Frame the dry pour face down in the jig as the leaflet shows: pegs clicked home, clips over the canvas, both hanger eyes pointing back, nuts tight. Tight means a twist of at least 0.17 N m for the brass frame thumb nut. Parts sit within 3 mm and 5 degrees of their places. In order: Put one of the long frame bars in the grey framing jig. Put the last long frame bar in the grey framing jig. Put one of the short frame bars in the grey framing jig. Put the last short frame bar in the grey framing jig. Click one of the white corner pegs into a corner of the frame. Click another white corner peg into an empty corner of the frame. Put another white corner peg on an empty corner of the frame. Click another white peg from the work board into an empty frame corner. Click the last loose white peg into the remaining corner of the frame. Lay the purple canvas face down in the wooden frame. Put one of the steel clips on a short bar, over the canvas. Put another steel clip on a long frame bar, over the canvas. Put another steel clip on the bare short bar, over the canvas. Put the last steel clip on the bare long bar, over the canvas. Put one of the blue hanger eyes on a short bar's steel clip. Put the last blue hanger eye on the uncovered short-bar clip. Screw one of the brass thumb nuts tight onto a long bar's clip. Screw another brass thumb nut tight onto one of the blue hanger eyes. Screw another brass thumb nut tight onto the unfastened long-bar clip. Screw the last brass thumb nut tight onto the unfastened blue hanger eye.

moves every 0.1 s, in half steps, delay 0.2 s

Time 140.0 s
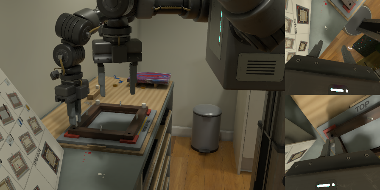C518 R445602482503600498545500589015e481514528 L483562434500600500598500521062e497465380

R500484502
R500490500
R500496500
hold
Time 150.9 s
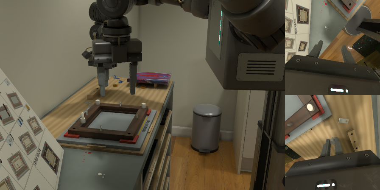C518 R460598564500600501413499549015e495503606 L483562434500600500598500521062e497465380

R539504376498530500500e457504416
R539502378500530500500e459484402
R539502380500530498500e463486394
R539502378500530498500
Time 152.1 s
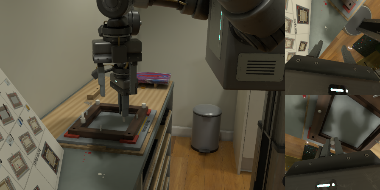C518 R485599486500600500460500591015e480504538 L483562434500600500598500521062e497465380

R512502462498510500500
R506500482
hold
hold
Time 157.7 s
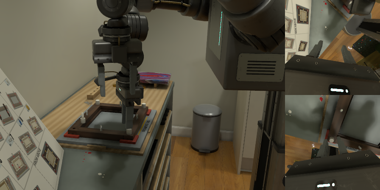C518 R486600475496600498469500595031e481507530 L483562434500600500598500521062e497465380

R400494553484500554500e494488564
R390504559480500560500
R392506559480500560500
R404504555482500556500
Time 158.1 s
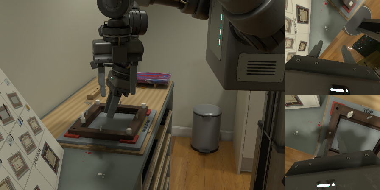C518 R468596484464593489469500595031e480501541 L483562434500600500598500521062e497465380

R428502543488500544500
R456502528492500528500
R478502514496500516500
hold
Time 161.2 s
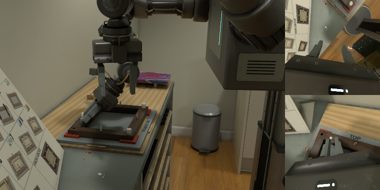C518 R449605495432570478469500595015e478517559 L483562434500600500598500521062e497465380

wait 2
R504486510504500494500
R512474524508500488500
R524470550514498476500
R537478578522498464500
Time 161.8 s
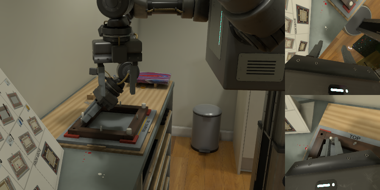C518 R449604495433572479469499595014e478516559 L483562434500600500598500521062e497465380

R549492608530496450500e516436554
R559506628536494440500e518448556
R565512636536494434500e520460560
R567510638534494432500
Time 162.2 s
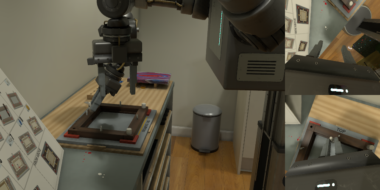C518 R457600514457590492465491593014e481501571 L483562434500600500598500521062e497465380

R567508638532492430500
R567506638532492430500
R569506638531492428500
R567504636529494428500e494516492
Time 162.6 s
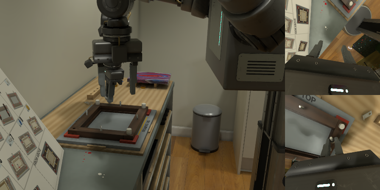C518 R470602542501599514455488589014e484498580 L483562434500600500598500521062e497465380

R563506628524494432500e488528478
R557510616522496438500e482536460
R541524586516496454500e480542452
R526534556510498468500e484552464
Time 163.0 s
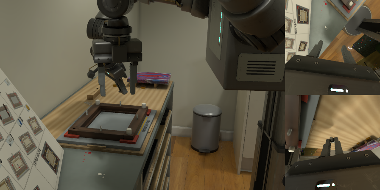C518 R483603569545583533447495585014e482503577 L483562434500600500598500521062e497465380

R514536528e492548478
R506530510e496530492
R500514502e500514498
hold
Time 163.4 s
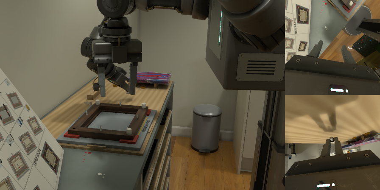C518 R488609579560571538446500584014e480511572 L483562434500600500598500521062e497465380

hold
R500500500
hold
hold
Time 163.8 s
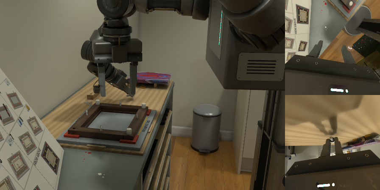C518 R488611579559571538446500584014e480513572 L483562434500600500598500521062e497465380

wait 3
R500504500
R500510500
R500514500
R500514500500500498510
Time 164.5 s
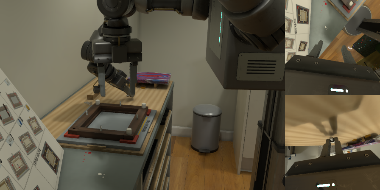C518 R488612579559571538446500584014e480513572 L483562434500600500598500521062e497465380

R500510500
hold
hold
hold
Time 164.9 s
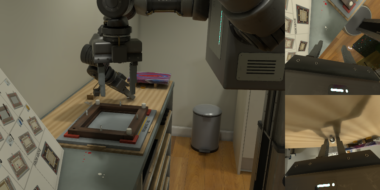C518 R488614579560570538446500584024e479516571 L483562434500600500598500521062e497465380

hold
R500486500502504506500
R500474500504510512506
R502468502510522524500
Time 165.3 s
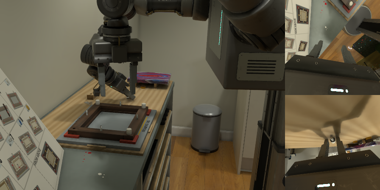C518 R488613579559571538446499584024e480515572 L483562434500600500598500521062e497465380

R504470502514536536500
R504482502516554550500
R502498500516566556500
R500506500514576558500
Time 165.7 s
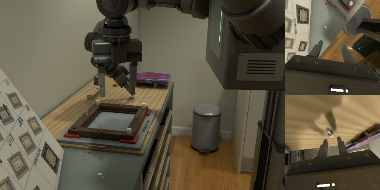C518 R488608579551579533464484592030e482508581 L483562434500600500598500521062e497465380

R500506500510580556500
R500506500504584554500e565494596
R500506498498586550500
R502504498492586546500e581524599
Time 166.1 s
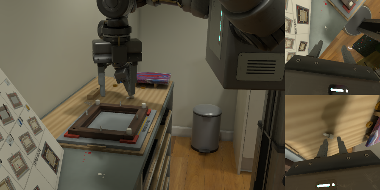C518 R488609579526595516533475591030e496504607 L483562434500600500598500521062e497465380

R500502500488588544500
R500504502482588540500
R500502502476590536500
R500500500470588532500
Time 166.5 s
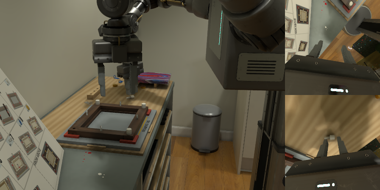C518 R488610579503600502579496561030e508508621 L483562434500600500598500521062e497465380

R500498498464586528500
R502500498458584524500
R500498500452582522500
R502498502446582518500
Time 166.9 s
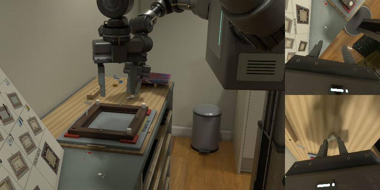C518 R488610579475595483597525493030e534517639 L483562434500600500598500521062e497465380

R502496500442578516500
R502496500438570512500
R500494500440562510500
R500496502452546508500
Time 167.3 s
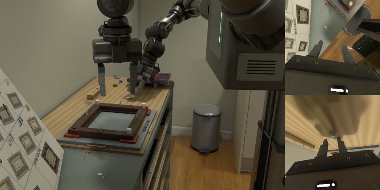C518 R488609579452582468573518434030e556523646 L483562434500600500598500521062e497465380

R500498500466528504500
R500500500482512502500
hold
hold
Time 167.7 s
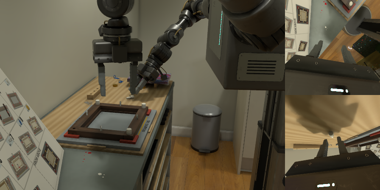C518 R488608580441571462555501416030e564524647 L483562434500600500598500521062e497465380

R500500498500500500500
hold
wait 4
R500512500
R500524502
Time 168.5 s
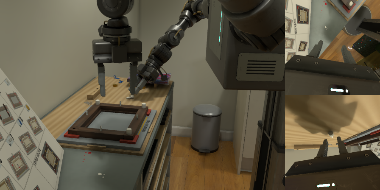C518 R488608579441571462554500416030e564524647 L483562434500600500598500521062e497465380

R500528502500502500500
R500524502
R500514500
hold
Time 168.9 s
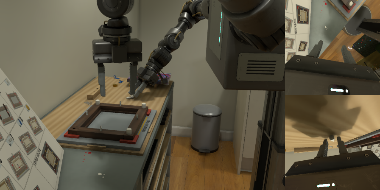C518 R488613580441571462554500416030e562526646 L483562434500600500598500521062e497465380

hold
R500500500500500500470
R500500500
hold
hold
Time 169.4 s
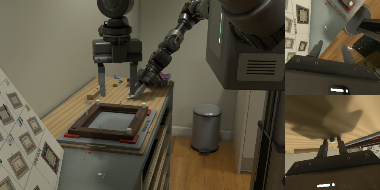C518 R488614580441571462554500416030e561527646 L483562434500600500598500521062e497465380

hold
hold
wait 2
R496486492504496502500
R492472482510490506500
